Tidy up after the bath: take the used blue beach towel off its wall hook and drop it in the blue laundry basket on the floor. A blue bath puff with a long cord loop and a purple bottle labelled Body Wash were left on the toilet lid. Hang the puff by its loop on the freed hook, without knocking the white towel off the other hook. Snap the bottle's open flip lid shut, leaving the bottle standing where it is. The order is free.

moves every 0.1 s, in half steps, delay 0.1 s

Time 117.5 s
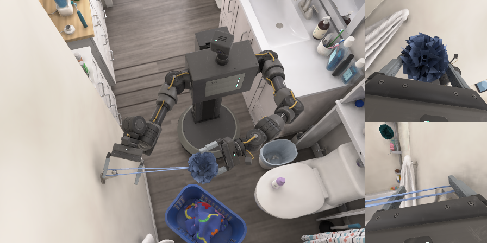C568 R431767300479515403407468515109e442830358 L510772317410498457470431566103e611804387

R486502501505488507500 L493498537504486500500
R484502502505486509500 L491502544504484500500
R483502500505486509500 L491504544504486500500
R481500501505488509500 L492504540502486499500
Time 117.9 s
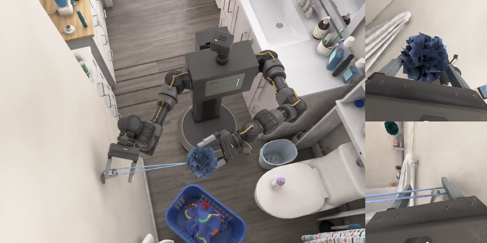C568 R429767301485517403409459507075e444829357 L509771323414499449464430562104e614803388

R489500500503492507500 L492504529500490500500
hold
L501500502
R502500499500500500500
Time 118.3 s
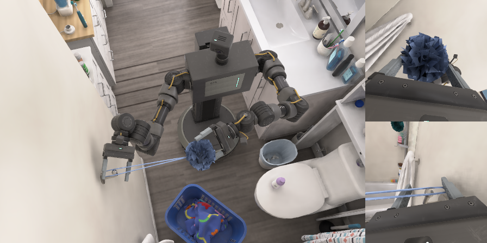C568 R426767301490518402411454501075e446828356 L508771329418498443461430559103e616803388

R500500500
hold
hold
hold
